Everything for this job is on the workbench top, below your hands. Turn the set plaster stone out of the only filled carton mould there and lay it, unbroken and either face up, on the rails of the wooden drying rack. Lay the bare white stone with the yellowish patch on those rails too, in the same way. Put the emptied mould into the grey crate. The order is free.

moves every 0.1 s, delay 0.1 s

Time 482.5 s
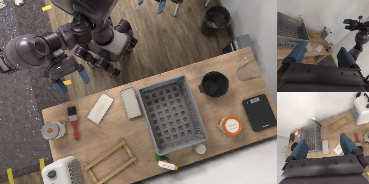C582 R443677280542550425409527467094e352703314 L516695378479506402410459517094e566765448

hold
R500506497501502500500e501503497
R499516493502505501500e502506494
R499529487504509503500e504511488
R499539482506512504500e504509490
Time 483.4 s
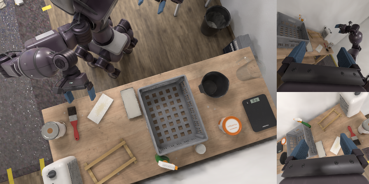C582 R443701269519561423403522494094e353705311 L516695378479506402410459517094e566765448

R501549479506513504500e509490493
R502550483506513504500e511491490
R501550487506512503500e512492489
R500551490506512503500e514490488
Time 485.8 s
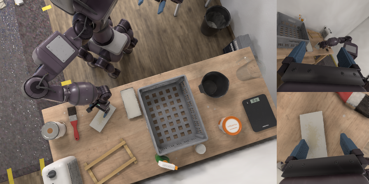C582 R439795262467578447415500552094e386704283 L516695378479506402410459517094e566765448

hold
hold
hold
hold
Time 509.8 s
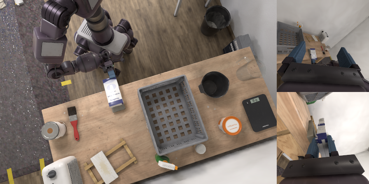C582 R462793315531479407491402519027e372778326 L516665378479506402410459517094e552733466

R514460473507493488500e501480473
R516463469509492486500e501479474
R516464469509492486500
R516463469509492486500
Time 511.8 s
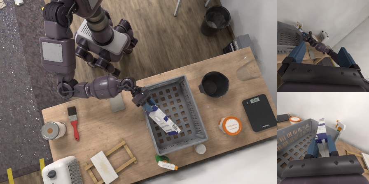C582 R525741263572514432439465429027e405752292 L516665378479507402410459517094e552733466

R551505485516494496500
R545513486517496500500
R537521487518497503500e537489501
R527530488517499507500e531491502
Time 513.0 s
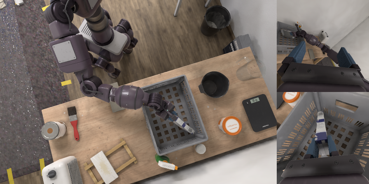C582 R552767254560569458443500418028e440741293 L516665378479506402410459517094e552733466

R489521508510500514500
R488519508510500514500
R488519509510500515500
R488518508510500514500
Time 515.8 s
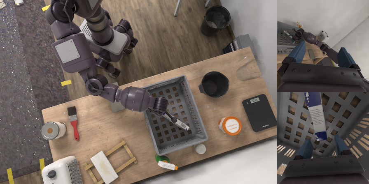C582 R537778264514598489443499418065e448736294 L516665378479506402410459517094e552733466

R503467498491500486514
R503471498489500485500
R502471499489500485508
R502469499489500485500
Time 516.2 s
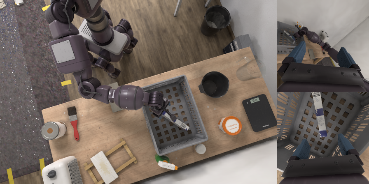C582 R539764263533591476443499418090e440734290 L516665378479507402410459517094e552733466

R498471501489501485503e478504495
R484476506491505488500
R467483513493510491500
R456490518496513495500
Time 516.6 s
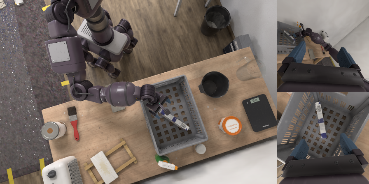C582 R534753265548579461438499421094e429735287 L516665378479507402410459517094e552733466

R452498521498514498500
R451501521499515500500e465506499
R450502521500516500500
R449501521500516500500
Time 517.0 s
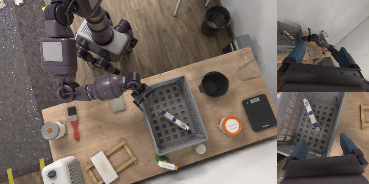C582 R514751273542575449423499436094e413737285 L516665378479507402410459517094e552733466

R449501522500515500500
R449502522500515500500e471502504
R449505520500515500500
R451514518500514501500
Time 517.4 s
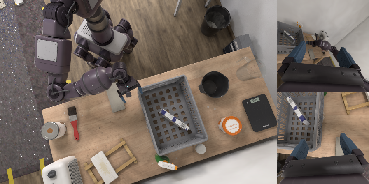C582 R492751282531574440411500454094e399738285 L516665378479506402410459517094e552733466

R455524514500512501500
R465537507500508501500
R474547500500505501500e471514514
R481551497e474516515
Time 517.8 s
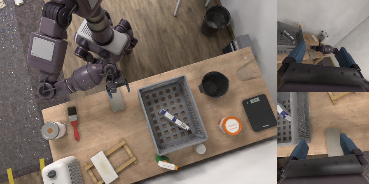C582 R475763287522574436405500468094e385739289 L516665378479506402410459517094e552733466

R484552496e477515515
R485551496
R486547495
R490536496
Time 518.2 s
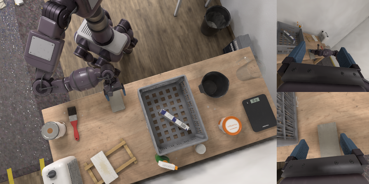C582 R468784285520574436405499469094e375746295 L516665378479507402410459517094e552733466

R493525498
R497512499
R498504500
hold
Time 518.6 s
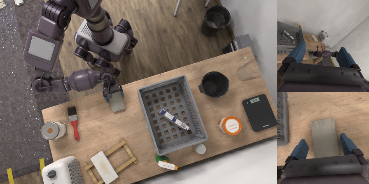C582 R466793284520574436405499469094e371748298 L516665378479507402410459517094e552733466

hold
R499506499
R498512498501501499500
R499514498
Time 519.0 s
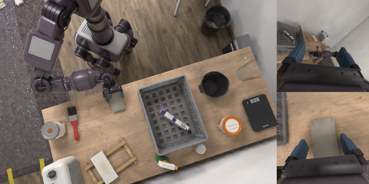C582 R465795284520574436405500469094e371748298 L516665378479506402410459517094e552733466

R500513499
R501513500
R500512501
hold
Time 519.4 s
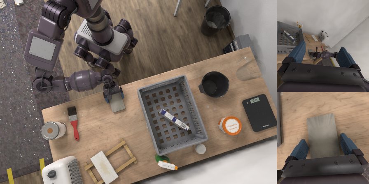C582 R465801283520574436405500470094e371751299 L516665378479507402410459517094e552733466

R500502500
hold
R500500500500500500492
hold
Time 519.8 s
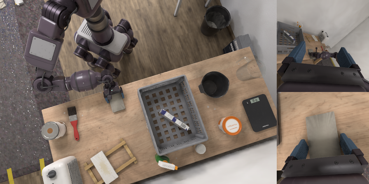C582 R465802283520574436405500470094e371752300 L516665378479507402410459517094e552733466

hold
hold
R500500500500500500492
hold
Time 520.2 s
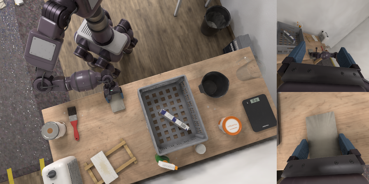C582 R465802284520574436405501470087e371752300 L516665378479507402410459517094e552733466

hold
hold
hold
hold
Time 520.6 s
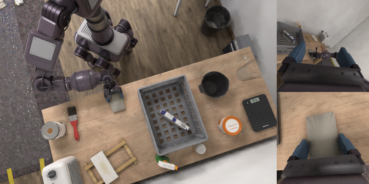C582 R465802284520574436405501470087e371752300 L516665378479507402410459517094e552733466

R500490497
R501478494e499490494
R502465487e499482490
R503460481500499500500e500476487
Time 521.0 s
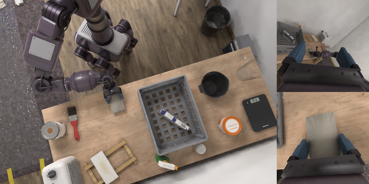C582 R465796282520575437405500470087e371749299 L516665378479507402410459517094e552733466

R505468467499497500500
R506483456499496500500
R506493449500496500500
R507496448500495500500
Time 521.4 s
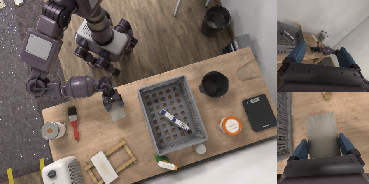C582 R467786266523574437406500466087e371739293 L516665378479507402410459517094e552733466

R507497448499495500500
R506497448499495500500e509493494
R506498448500495500500
R506498448500495500500
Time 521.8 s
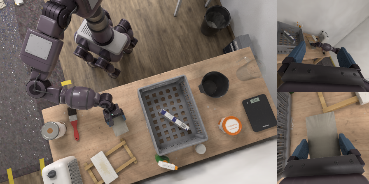C582 R471785244527575439409500459087e374734290 L516665378479507402410459517094e552733466

R507498448499495500500
R507498449499496500500
R506497449500496499500
R506498448500495500500
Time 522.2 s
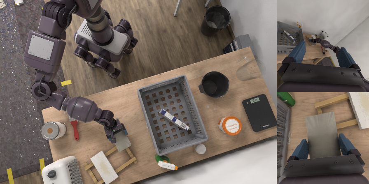C582 R474785222532575441412500453087e382732287 L516665378479507402410459517094e552733466

R506498448499495500500e533504494
R506499450499496500500e538506495
R505505456500496500500
R504512464
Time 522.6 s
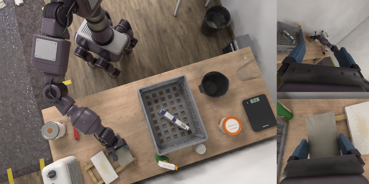C582 R477785200536575444416501446087e396733284 L516665378479507402410459517094e552733466

R502520477499499500500
R501523488
R500520496
R501513499
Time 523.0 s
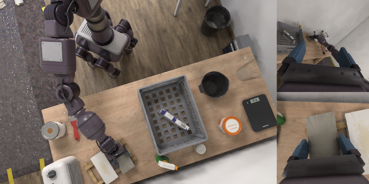C582 R478793191537574444417501445087e411737285 L516665378479507402410459517094e552733466

R500506501
R500501501
hold
hold
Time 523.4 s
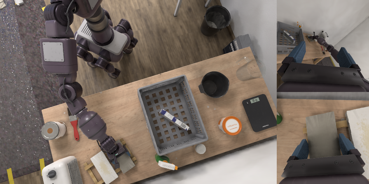C582 R478796191537574444417500445087e414739286 L516665378479507402410459517094e552733466

R500500500500500500514
hold
hold
hold
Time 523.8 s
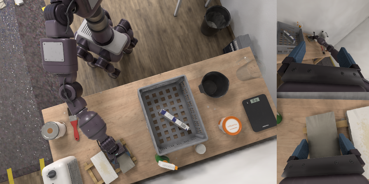C582 R478796191537574445417501445087e414739286 L516665378479507402410459517094e552733466

hold
hold
R500498500
R500491500
